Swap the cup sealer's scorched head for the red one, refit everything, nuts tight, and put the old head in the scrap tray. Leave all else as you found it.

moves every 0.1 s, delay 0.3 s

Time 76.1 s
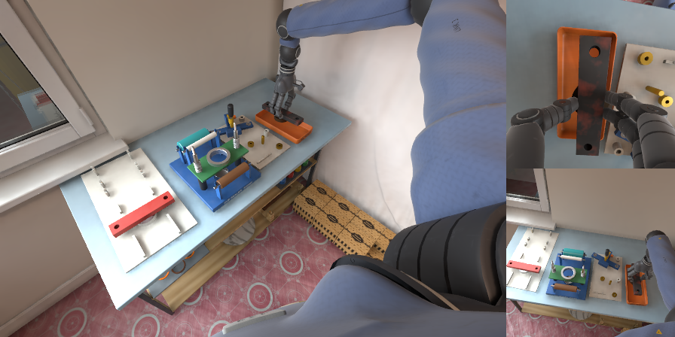C549 R535654472500600499432500427038t500470676i515530678m485530677e596527389

hold
hold
R500502497
R500509496
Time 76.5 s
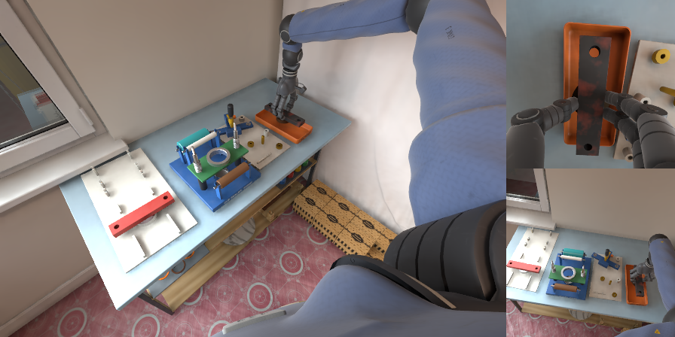C549 R537657475500600500431500427038t500470676i515530678m485530677e596530390

R500513496
R499513498e495517504
R499509499e498520503
R500505498e497517503
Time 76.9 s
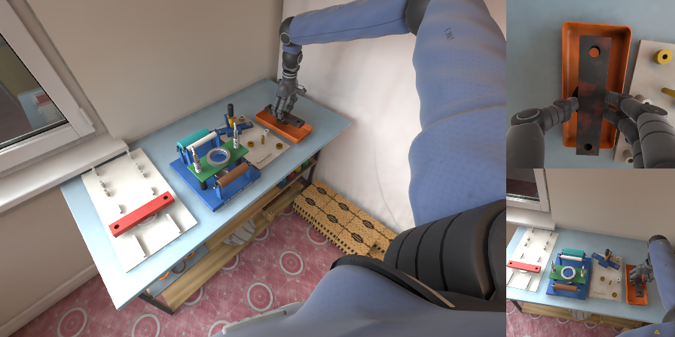C549 R537660475500600500431500427038t500470676i515530678m485530677e596532390

R500501499
R500500498
R500499498
hold
